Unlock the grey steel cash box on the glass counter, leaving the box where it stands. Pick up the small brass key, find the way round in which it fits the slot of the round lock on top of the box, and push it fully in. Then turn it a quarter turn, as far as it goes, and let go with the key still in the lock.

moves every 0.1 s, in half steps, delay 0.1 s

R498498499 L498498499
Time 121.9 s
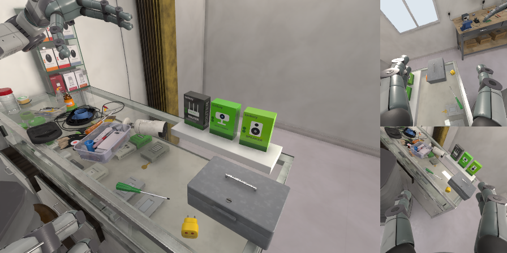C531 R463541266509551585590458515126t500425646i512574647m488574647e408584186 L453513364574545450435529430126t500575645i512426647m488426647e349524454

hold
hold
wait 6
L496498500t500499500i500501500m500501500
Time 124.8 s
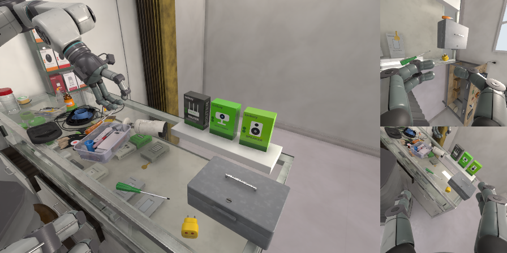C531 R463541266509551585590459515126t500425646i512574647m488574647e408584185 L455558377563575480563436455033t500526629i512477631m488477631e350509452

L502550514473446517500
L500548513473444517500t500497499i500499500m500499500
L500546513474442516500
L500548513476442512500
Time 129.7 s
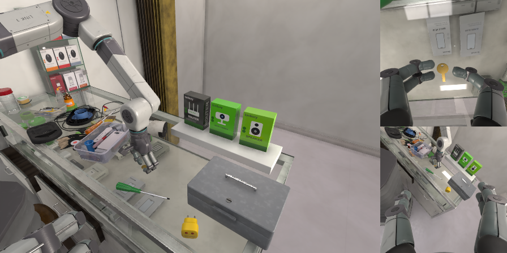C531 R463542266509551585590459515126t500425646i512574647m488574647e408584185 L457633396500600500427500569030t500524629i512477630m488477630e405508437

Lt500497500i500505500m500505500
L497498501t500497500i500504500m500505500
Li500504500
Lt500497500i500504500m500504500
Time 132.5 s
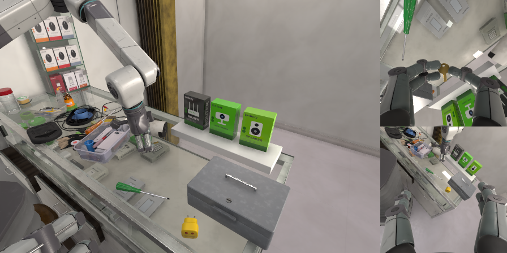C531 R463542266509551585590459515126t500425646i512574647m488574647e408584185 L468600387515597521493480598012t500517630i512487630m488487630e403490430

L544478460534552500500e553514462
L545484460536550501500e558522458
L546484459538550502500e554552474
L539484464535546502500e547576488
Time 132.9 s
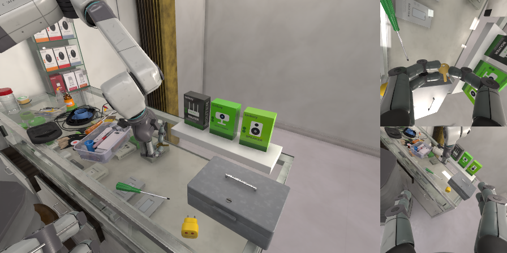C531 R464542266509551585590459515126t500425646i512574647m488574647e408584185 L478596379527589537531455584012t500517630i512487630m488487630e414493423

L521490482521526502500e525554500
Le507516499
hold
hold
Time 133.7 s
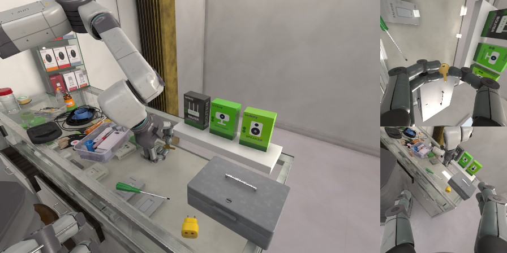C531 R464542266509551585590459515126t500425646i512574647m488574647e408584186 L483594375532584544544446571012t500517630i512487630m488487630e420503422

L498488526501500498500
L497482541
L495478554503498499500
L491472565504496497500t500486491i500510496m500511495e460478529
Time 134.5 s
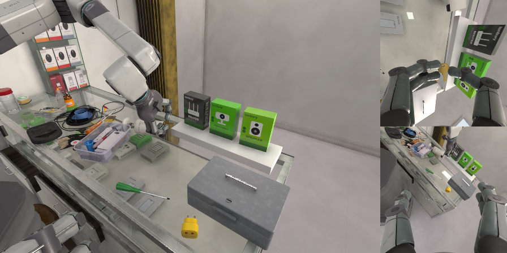C531 R464542266509551585590459515126t500425646i512574647m488574647e408584186 L480584400533581548540442571012t500516630i512487632m488487631e405498433

L460462594506494497500e422490538
L455466591508494497500e421496535
L449472584508494497500e420504533
L444480572509494496500e419510530
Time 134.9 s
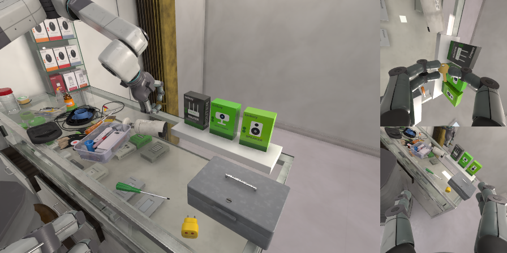C531 R463541266509551585590458515126t500425646i512574647m488574647e408584186 L471577420533578553536437569012t500516630i512487632m488487631e386495443

L441486562511498497500e420520528
L449488546511508497500e421532526
L464488526509518496500e422544525
L478490507510526494500e430562522
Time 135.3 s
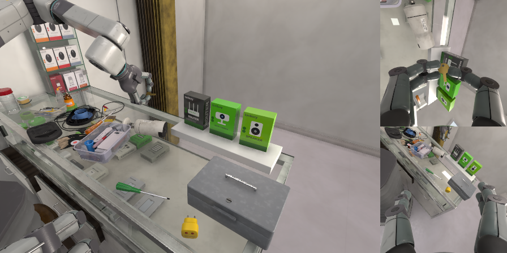C531 R463541266509551585590459515126t500425646i512574647m488574647e408584186 L461574433538573557536432564012t500516630i512487632m488487631e367501450

L490492488510532494500e442572517
L501490476510536494500e448584513
L509488471507534495500
L511488470505528496500e474588502
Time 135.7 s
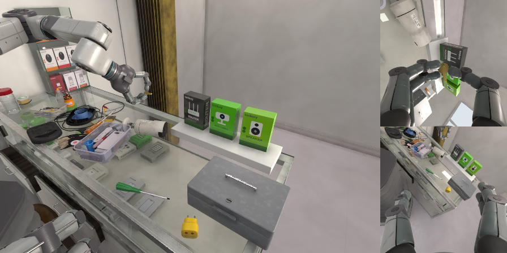C531 R463541267509551585590459515126t500425646i512574647m488574647e408584186 L460573430552568551546427551012t500516630i512487632m488487631e353518454

L512488468505526496500e486580497
L521478450505536496500e491574495
L527470435504544493500e497556494
L525468439504538493500e507542495
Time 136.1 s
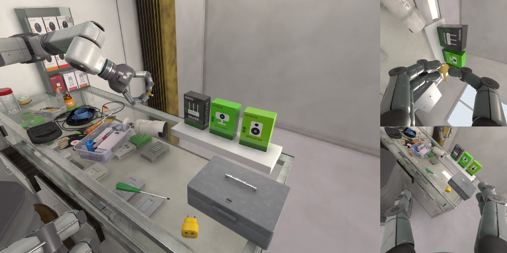C531 R464541267509551585590459515126t500425646i512574647m488574647e408584185 L465569420568564536555423533012t500516630i512487631m488487631e349536454

L520474449503530495500e512540495
L517474459501524494500e513536493
L512478464500520496500e513538493
L510478467500516496500e517532493
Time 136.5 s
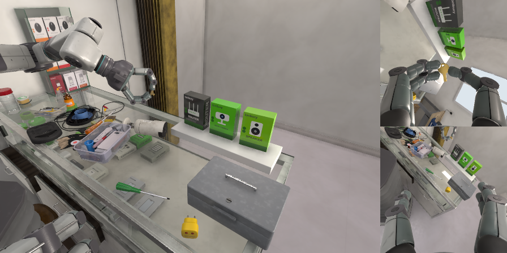C531 R463542266509551585590459515126t500425646i512574647m488574647e408584186 L470563409576561522558421519012t500516630i512487631m488487631e351545452

L508482472501514498500e516524495
L504486479501510498500e512518495
L503488486499508497500e510512494
L500492491e506508497
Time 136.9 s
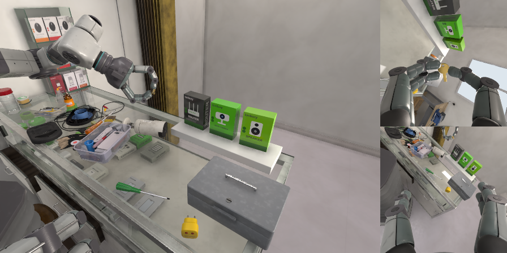C531 R464542266509551585590459515126t500425646i512574647m488574647e408584186 L471560404579560515558420514012t500516630i512487631m488487631e354551451

hold
L498496499
hold
Li500511493m500512493
L498498499
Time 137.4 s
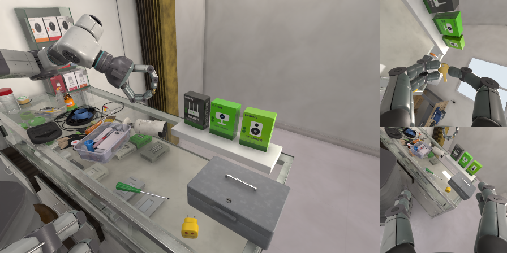C531 R463542266509551585590459515126t500425646i512574647m488574647e408584185 L472560403579559513558420513012t500516630i512487631m488487631e355552451

L504502493506500501500
L510508485513500500500
L525518470524500501500
L538530452535502502500
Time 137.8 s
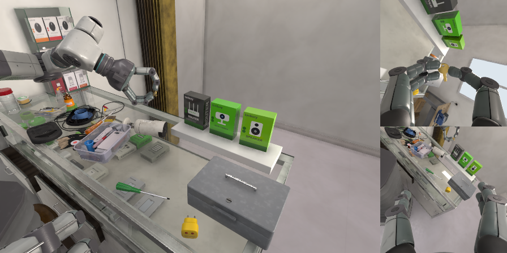C531 R463541267509551585590459515126t500425646i512574647m488574647e408584186 L474561401579559518558419508012t500516630i512487631m488487631e359554450

L548536437543502504500
L551538432546500506500e618556442
L545532435543500504500e610498462
L531522453530500502500e589436494
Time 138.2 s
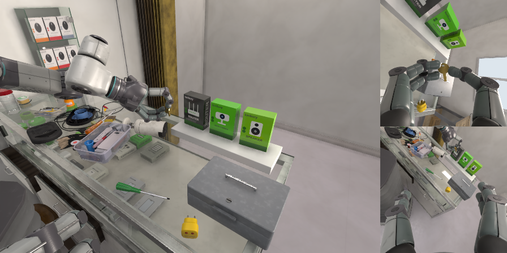C531 R464542266509551585590459515126t500425646i512574647m488574647e408584185 L485570387577553535561423481012t500516630i512487631m488487631e382568440

L521518468523500503500e577412504
L520520474522500505500e573414493
L523520474522500505500e574424480
L532526460528500508500e591426455
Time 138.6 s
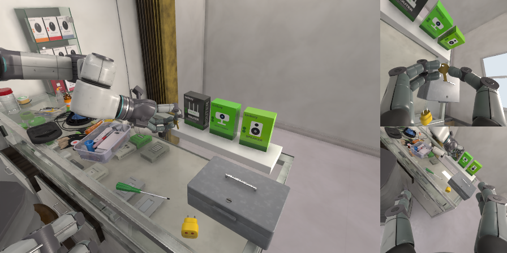C531 R463542266509551585590459515126t500425646i512574647m488574647e408584185 L490574381576548544563429468012t500516630i512487631m488487631e401552438

L542536445537498510500e609432424
L552538435546498511500e617438392
L558540428552496513500e610458366
L559540425555494515500e596468350
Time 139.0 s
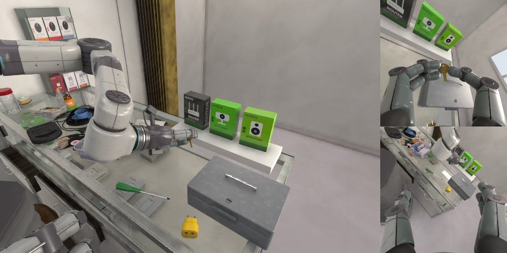C531 R464542266509551585590459515126t500425646i512574647m488574647e408584185 L502582368572536559568447449012t500516630i512487631m488487631e423537422

R495496502 L561540421557494516500e582472326
L562536424554492517500e559482317
L557532430548492516500e532500321
L551534436544492516500e511522328
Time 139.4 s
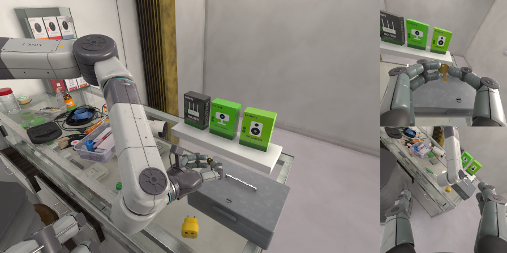C531 R464542266509551585590459515126t500425646i512574647m488574647e408584185 L516590352565515575576481438012t500516630i512487631m488487631e441531386

L543532448536492514500e492538351
L532536460526494511500e481556384
L516530479513498505500
L504528493505500503500
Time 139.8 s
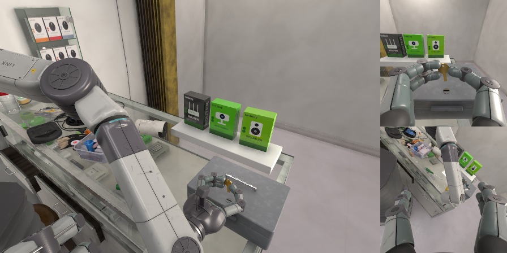C531 R463542266509551585590459515126t500425646i512574647m488574647e408584186 L525597341560500580580503440012t500516630i512487631m488487631e440538353

L499520502
L496512503
hold
hold
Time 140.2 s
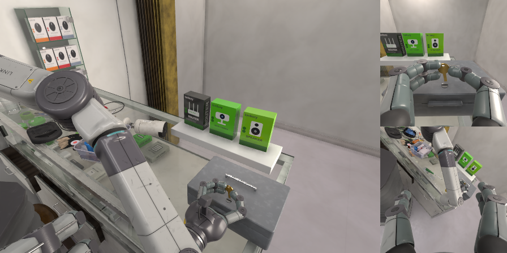C531 R463541266509551585590458515126t500425646i512574647m488574647e408584186 L525601341560499580580504441012t500516630i512487631m488487631e438543349

hold
L496498503
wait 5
L495498504
hold
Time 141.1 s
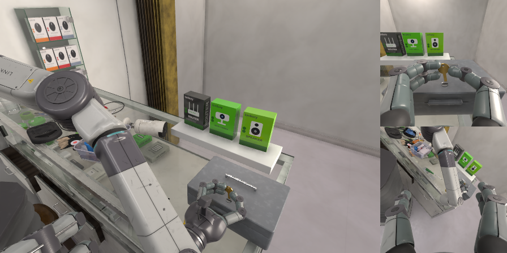C531 R464542266509551585590459515126t500425646i512574647m488574647e408584186 L525601341560500580580504440012t500516630i512487631m488487631e438544349

L498496504
hold
hold
L497500501
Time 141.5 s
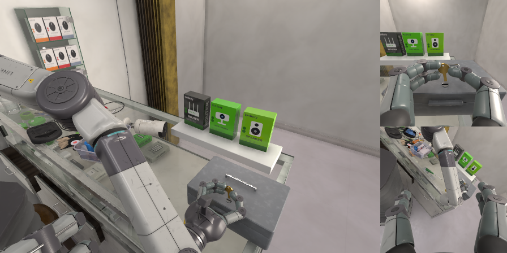C531 R463542266509551585590459515126t500425646i512574647m488574647e408584186 L525601341560500580580504440012t500516630i512487631m488487631e438544349

L499504502
L501506503501500503500
L499506502
L497504501
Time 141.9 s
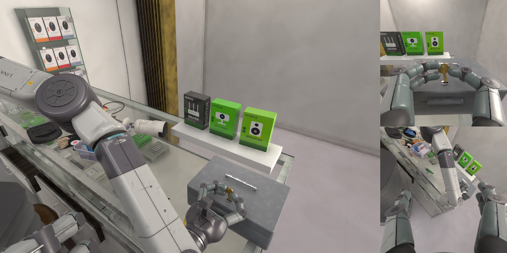C531 R463542266509551585590459515126t500425646i512574647m488574647e408584186 L526603341560500580580505440012t500516630i512487631m488487631e438545349

hold
L497500501
hold
hold
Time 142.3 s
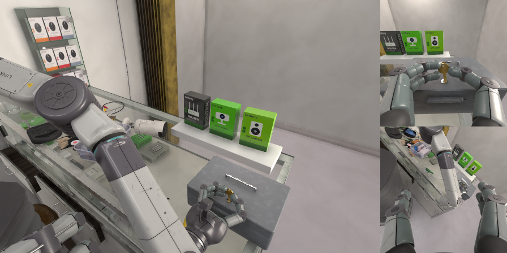C531 R463542266509551585590459515126t500425646i512574647m488574647e408584186 L526604341560500580580506440012t500516630i512487631m488487631e438546348

L496498503
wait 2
Lt500487492i500511494m500512492
L498498504
hold
L495498504
